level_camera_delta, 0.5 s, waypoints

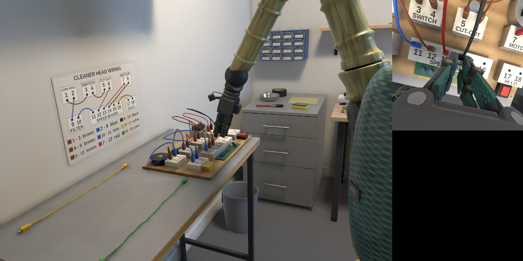R 75 407 1227, -28 95 11, 46 3 89, 11. Camera 499, -2 31 95, 100 6 0

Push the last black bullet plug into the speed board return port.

R500512502503500499489
